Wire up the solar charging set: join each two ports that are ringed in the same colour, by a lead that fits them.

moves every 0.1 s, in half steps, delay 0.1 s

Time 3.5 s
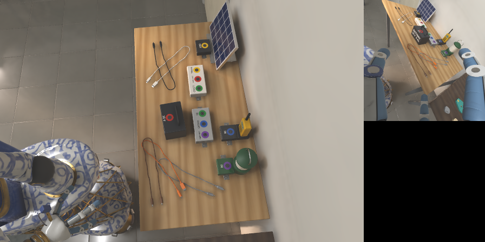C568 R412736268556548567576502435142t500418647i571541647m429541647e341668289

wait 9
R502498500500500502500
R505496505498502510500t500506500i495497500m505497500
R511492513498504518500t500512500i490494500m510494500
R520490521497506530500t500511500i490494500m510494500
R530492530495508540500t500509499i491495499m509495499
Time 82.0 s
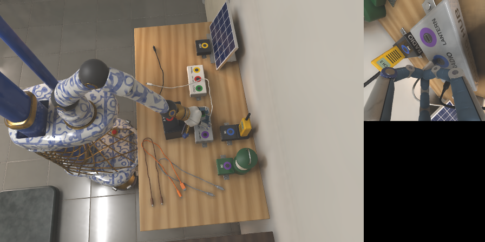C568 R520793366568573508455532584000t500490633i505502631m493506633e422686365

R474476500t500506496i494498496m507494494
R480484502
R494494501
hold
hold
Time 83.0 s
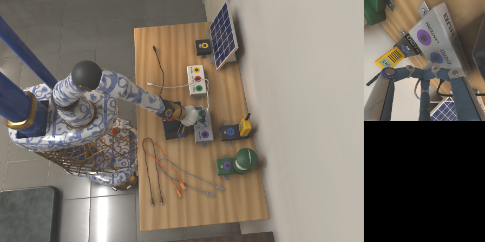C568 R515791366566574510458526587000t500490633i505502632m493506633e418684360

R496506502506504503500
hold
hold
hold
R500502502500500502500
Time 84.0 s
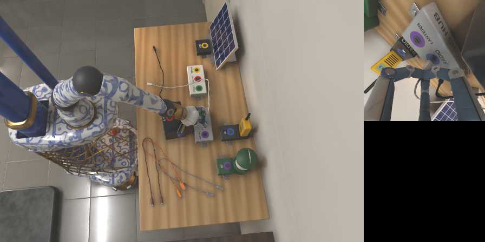C568 R515793367564577510460522589000t500490633i505502632m493506633e419685358

R500502502
R500502500
hold
R498504498
Rt500507496i493497495m509493493
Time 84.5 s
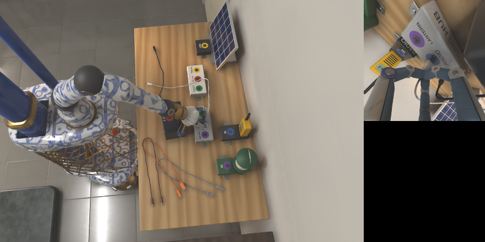C568 R515793367564576510460522589000t500490633i505502632m493506633e419686359

Rt500508495i492496494m510493492
Rt500508494i491496493m511492491
hold
Rt500510493i489495491m513491489
R500508498t500513490i485492487m517488484
R500512498t500514490i484492486m518488483
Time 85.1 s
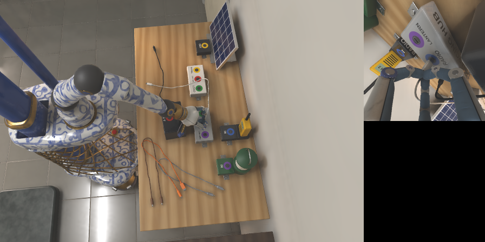C568 R515793367564576510460522589000t500490633i505502631m493506633e419686359

R498516500
R498520500
R498522498
R498524500
R498520498
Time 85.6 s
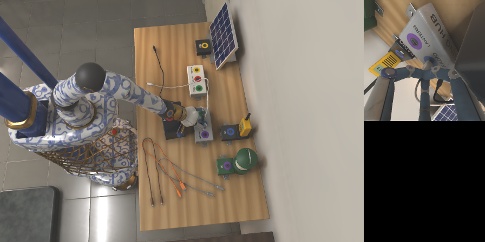C568 R515795367564576510460522589000t500490633i504502631m492506633e421686362

R498522500
hold
R498520500
R498512500
R498504500
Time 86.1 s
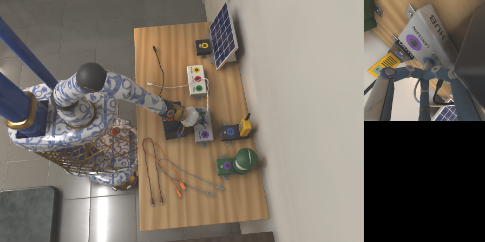C568 R515795367564577509460522589000t500490633i504502631m492506633e421686361

R498502500
R498502500
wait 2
R498500500t500513491i487493488m516489485
Rt500505494i495498494m508494491
R498498500t500497498i506504499m498500497
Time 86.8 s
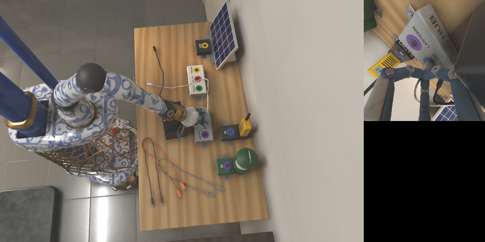C568 R515795367563577509460522589000t500490633i504502631m492506634e420686361

R498496500t500494500i510506501m494502499
Rt500493501i510507503m492503500
R498496498t500496501i509506503m494503501
Ri507505502m498501501
hold
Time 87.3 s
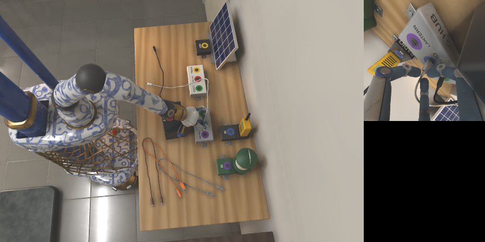C568 R515795367563577510460522589016t500483633i513508632m486508632e420686360

hold
Ri502501501
R494496499i501500500
R490492499i500499500
R486486497
R482478496i500499500
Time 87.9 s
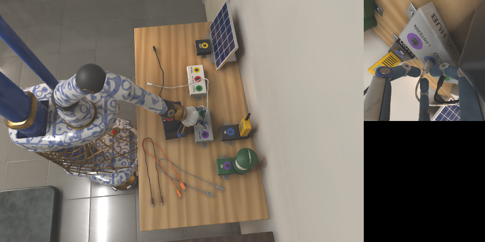C568 R515794367564577510460522589018t500484632i516509633m486508633e419685360

R475472494t500497500i504501500m497502500
R471466494t500496500i506503500m496502499
R467460495i508503501m497502500
R468454497500500502500m498501500
R470446501i507503501
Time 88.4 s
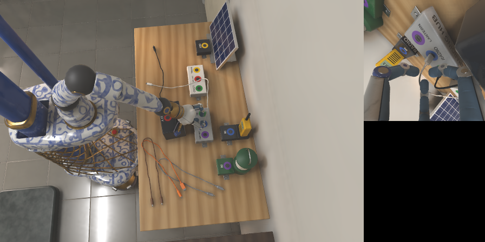C568 R510786366564576510460522589023t500480633i516509632m483510632e410681354

R471426509503502506500
R466410521503502510500i506503501
R465398531503502516500i499500500
R460396546504502520500i497499500
R453400558504502526500i496498500
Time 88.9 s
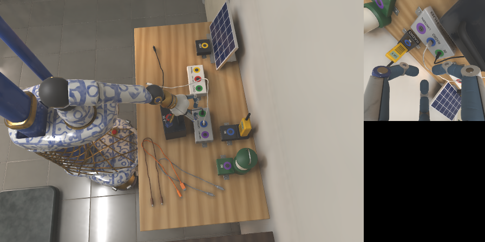C568 R502764371557581509461517590027t500479632i521512633m482510633e394677344

R446412569505502530500e481490510
R439430582505502536500e504500504
R433452588503504540500e528510500
R432482592504504546500e552516503
R432512592502502550500e575528506
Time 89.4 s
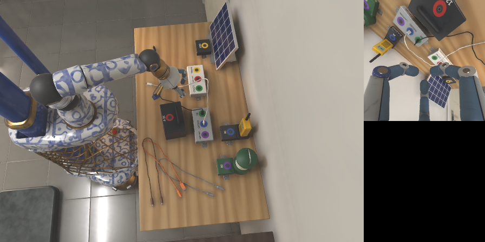C568 R486746391532594510461503592025t500479632i518510633m482510633e397677346

R437540586503502552500e591540506
R442562577503502554500e598548514
R450580569503502554500e600556519
R455594562503502554500
R462602549501502554500e608592515
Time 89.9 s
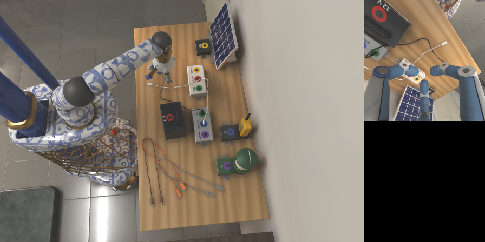C568 R471758409491599511465486593025t500479632i518510633m482510633e416687349

R467606541501502552500e605608511
R473610532500502546500e588604516
R474604528501502538500e566590520
R478588520500500524500e541568514
R481572512501500512500
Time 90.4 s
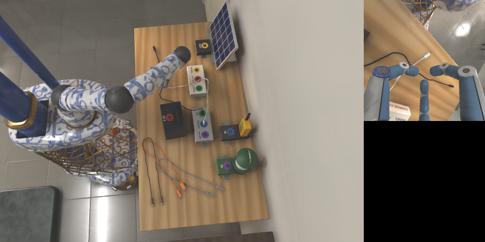C568 R461786420449585512476473593025t500479632i518510633m482510633e440711354

R485552507501500506500
R488532505
R494514503
hold
hold
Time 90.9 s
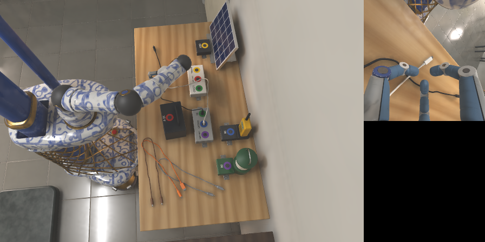C568 R457798422444582512478471593025t500479632i518510633m482510633e444719355

hold
hold
R491516507
R481534514500498498500
R475542514
R475540512
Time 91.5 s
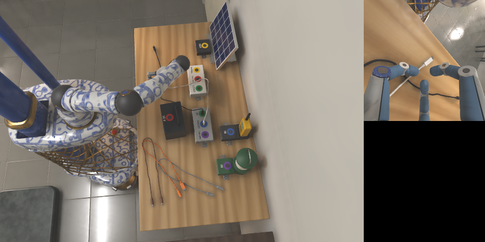C568 R454802424444582511477472593025t500479632i518510633m482510633e445721356

R477534510
R480526506
R486520503
R490516501
hold
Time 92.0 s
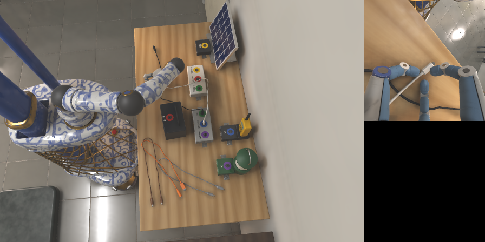C568 R450809426445583511476472593024t500481631i518510633m483510632e446722357

Rt500498502
hold
Rt500498503
Rt500498503m498499501
Rt500497503
R494512499t500502502i497499500m500498501
Rt500505501i495498500m503497501
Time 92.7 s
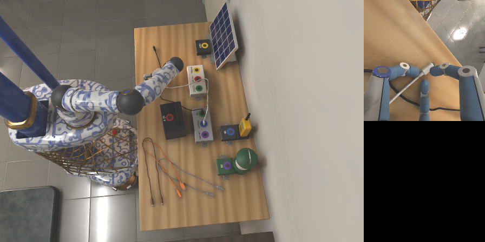C568 R450809426446583510476473593024t500480632i518510633m483510632e445721357

hold
Rt500504500i496497499m503497500
Rt500504501i496497500m503497500
Ri496497500m503496500
Rt500504500i496498500m503497500
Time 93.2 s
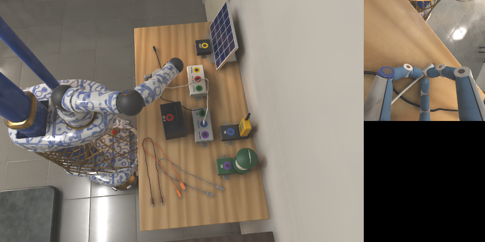C568 R449809425445583510476473593010t500488632i511506633m489508632e445721356

Rt500504501i495498500m503497501
Rt500504501i496498500m503497501
Rt500499500i499499499m499498500
Rt500502497i496497496m503496496
hold
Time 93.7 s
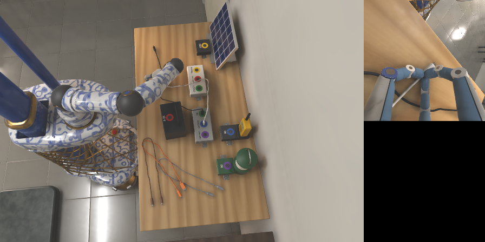C568 R449809426445583511477472593004t500490632i508504632m491507632e445722356

Rt500503498i496498498m504496497
Rt500504498
Ri497498499m505495496
Rt500505497i496498498m506494495
hold
R498506500t500506496i495497498m508493494
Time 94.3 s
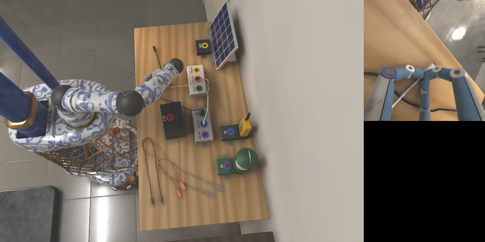C568 R449809425445583511477472593002t500490632i506503630m491507632e445722356

R498500500t500506496i494496496m508493493
R498494500
R498484500
R500474502502500500500t500505497i497498498m505494495
R511460507503500488500m505496496e487472493
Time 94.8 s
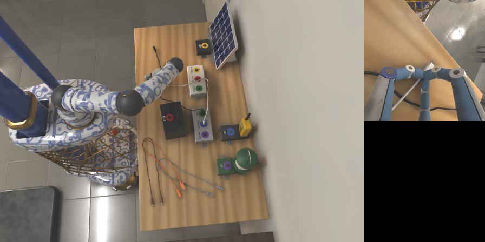C568 R449806426445583512477471593001t500490632i505503630m492506632e445720355

R523444514504498472500e475448494
R540434517504498455500
R552430518505500443500
R566430516504500435500
R577430513504498433500
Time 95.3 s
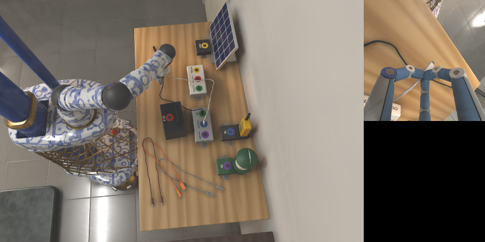C568 R462791430483597515466480592001t500491632i505503630m492506632e433701355

R589434506503498438500t500505497i495497497m506495495
R598438498503498444500t500506496m507494494e457454508
R603446489501498448500i494496496m508494494e468470505
R609450481500498450500t500507496e476478504
R612458472498498456500
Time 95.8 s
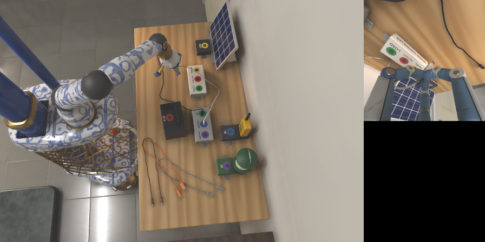C568 R489775429531594516458498591001t500491632i505503630m492506632e423689357

R615464462499498460500
R614474450499496462500
R611480440497496464500
R608488428495498468500
R603496419494500472500
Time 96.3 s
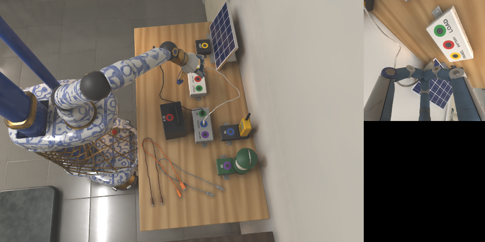C568 R516768418557581517456512589001t500491632i505503631m492506633e423690356

R597504409494498476500
R588512402494498480500e521538462
R579522391493498485500e520544456
R568530386491498489500e518544456
R554536383489498493500e514546453
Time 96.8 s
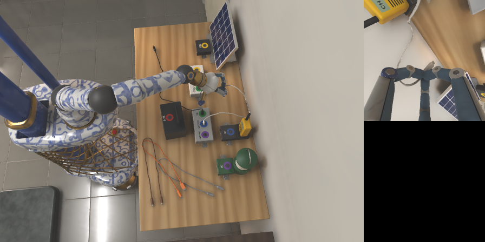C568 R541771391570570514457526586001t500491632i505503631m492506633e429701346

R544542380490500497500e510550451
R528548385492500499500t500506496i494497496m507494494e506550449
R517550396492498503500i494496495m508494493
R507546415t500505497i496497497m506495495
R500542436496500502500
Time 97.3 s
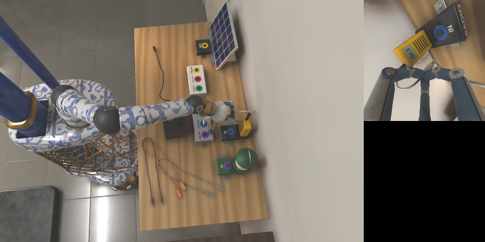C568 R548783363569571510455532584001t500491632i505503631m492506633e430713333

R496536458
R496526476
R497516492
hold
R500500500
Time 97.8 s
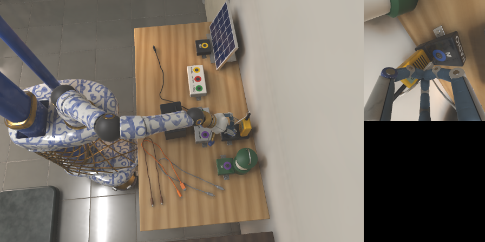C568 R547789357569572509455532583001t500491633i505503631m492506633e430716330

hold
hold
R498506500
R498514500
R496518498498502500500
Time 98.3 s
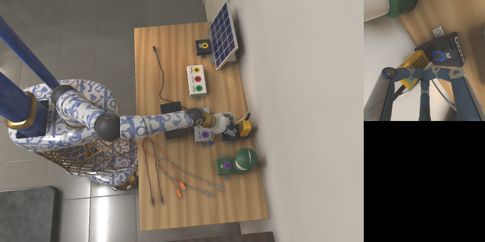C568 R547791357569572509455532583001t500491633i505503631m492506633e430717330

R496516498
R498512498
R498512498500500502500
hold
hold
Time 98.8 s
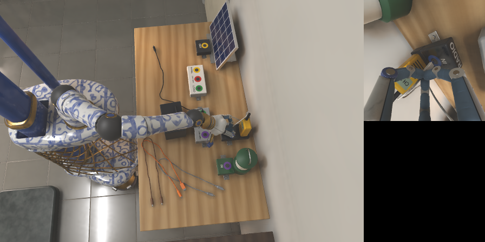C568 R546794357568572508456533583001t500491633i505503631m492506633e431717331

hold
hold
R502504502504498496500
R504506504505498494500
R504506504
R504504504502500498500
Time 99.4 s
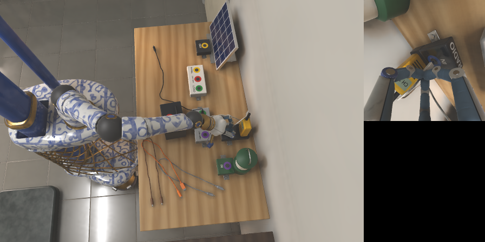C568 R547795357570570511456532584001t500491633i505503631m492506633e431718330

R504504502
R504504502
R500504502
R498504500t500506496i494496496m508494494
R498506498t500507495i493496495m509493493
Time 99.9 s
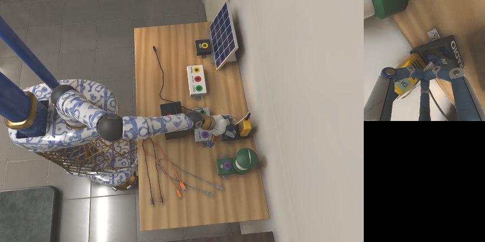C568 R547795358571570511456532584001t500491632i505503631m492506633e431718331

Rt500508495i492495494m510493492
hold
hold
R500510500t500511492i488493490m514491488
R500514500t500513490i486492487m516489485
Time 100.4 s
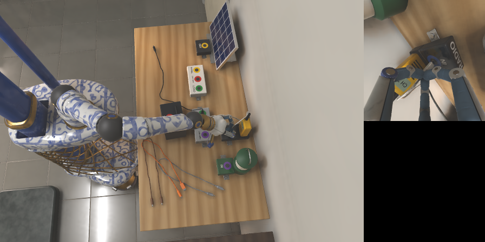C568 R547795358571570511456532584001t500491632i505503631m492506633e431718331

R500518500m517489484
R498520500
R498522500
R498524500
R500526500
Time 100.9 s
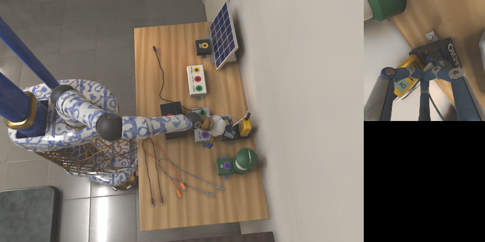C568 R547797358571569511456532584001t500491632i504503630m491506633e432718331

hold
hold
hold
R502512500
R500504500
R500502502
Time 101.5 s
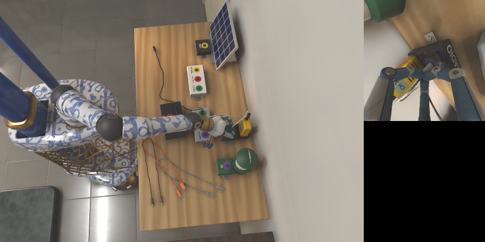C568 R547797357571569511456532584001t500490632i504503630m491506633e432718331

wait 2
R500500500t500512491i488493489m515491486
Rt500505496i496498496m508495493
R500498500t500496499i506503501m498500498
R500496500t500493501i510505503m495502500
Rt500493501i510506503m494503501
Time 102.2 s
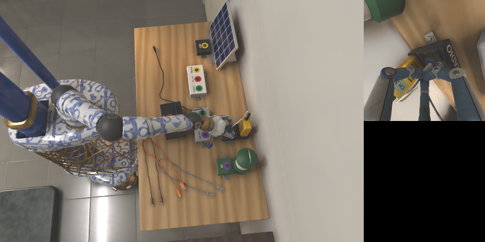C568 R547797358571570511456532584003t500489631i506504630m491506631e431718331

R500496500i506504502
Rt500499500
Rm499500500
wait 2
R496494498
R492488499
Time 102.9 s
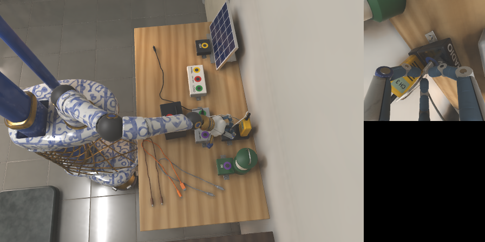C568 R547796358571570511456532584017t500484632i514508633m486508633e431717330

R486482497
R482478498t500497500i502501500m498502500
R478470498t500496500i504502500m497502500
R474464498498496500500m497502500
R472460502488488495500
